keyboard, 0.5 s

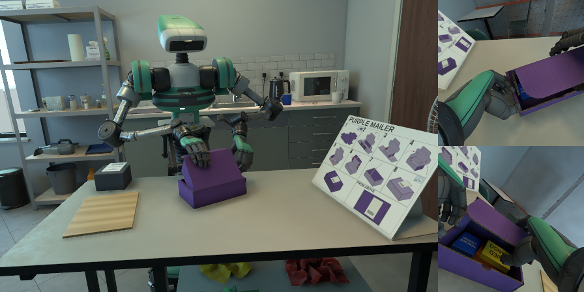R -77 341 1018, 23 88 -42, 42 -48 -77, 65, tips 15 11 125, 21 91 126, 4 91 126, -12 92 121, -28 90 109. L 38 379 1088, -40 90 -19, -50 -4 87, 29, tips 18 -24 124, 21 -65 124, 4 -70 125, -12 -70 121, -27 -72 109. Base. Camera 456, -1 25 97, 100 5 0

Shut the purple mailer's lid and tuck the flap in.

R> f2 w6 x4 index 0 4 -1 ring 0 -2 0 L> x3 thumb 1 -2 0
